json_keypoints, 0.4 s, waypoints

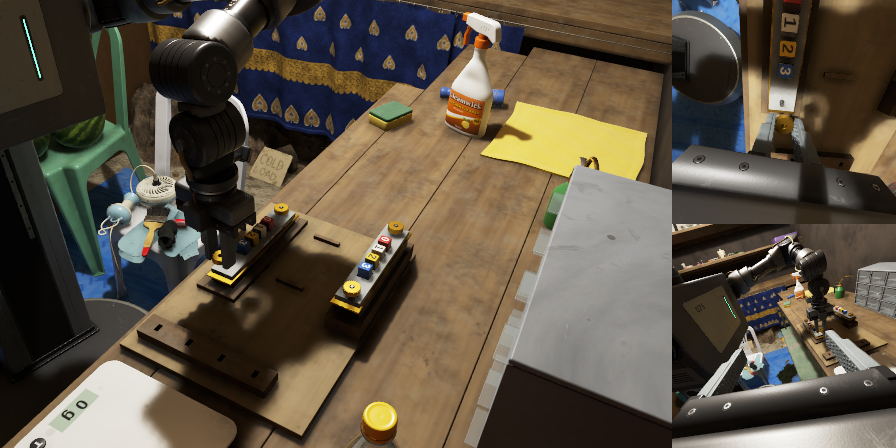R 364 -262 332, -4 98 -20, 100 3 -2, 110. L 500 117 87, 0 0 -100, 99 11 0, 24. Camera 1031 -273 655, -49 62 -61, 76 65 5
{"right": {"points": [368.3, -380.0, 355.1, 299.0, -264.7, 332.6, 428.9, -260.2, 330.5]}, "left": {"points": [500.7, 117.0, 207.4, 522.1, 118.9, 87.3, 478.4, 114.2, 87.5]}}

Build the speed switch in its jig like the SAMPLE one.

{"right": {"points": [368.4, -379.7, 355.1, 299.1, -264.3, 332.6, 429.0, -259.9, 330.5]}, "left": {"points": [492.7, 129.3, 206.3, 499.6, 136.6, 86.3, 486.1, 121.1, 86.4]}}
